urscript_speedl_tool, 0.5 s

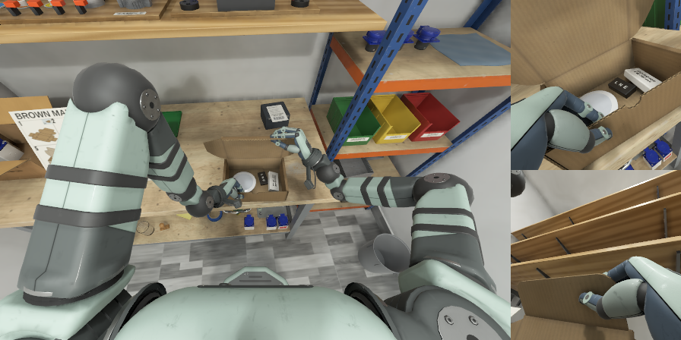R 57 400 384, -96 9 28, 1 -94 34, 0, tips 17 37 103, 18 47 107, 4 43 106, -11 39 101. L -49 584 287, 48 88 1, 1 0 -100, 0, tips 13 -33 104, 18 -43 106, 4 -43 104, -11 -43 102. Base. Head 0 56. Camera 1544, 0 83 56, 100 0 0

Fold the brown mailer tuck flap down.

speedl(in_tool([-0.022, -0.045, 0.006, -0.30, 0.03, -0.84]), a=5) # right
rq_move(255) # right
set_thumb([0.002, 0.000, 0.000]) # right
set_index([0.001, 0.002, 0.001]) # right
set_middle([-0.001, -0.002, -0.001]) # right
set_ring([0.000, 0.000, 0.000]) # right
speedl(in_tool([0.000, -0.001, 0.000, 0.00, 0.00, 0.00]), a=5) # left
rq_move(255) # left
set_thumb([0.000, 0.000, 0.000]) # left
set_index([0.000, 0.000, 0.000]) # left
set_middle([0.000, 0.000, 0.000]) # left
set_ring([0.000, 0.000, 0.000]) # left
set_base([0.000, 0.000, 0.000])
set_head([0.00, 0.00])
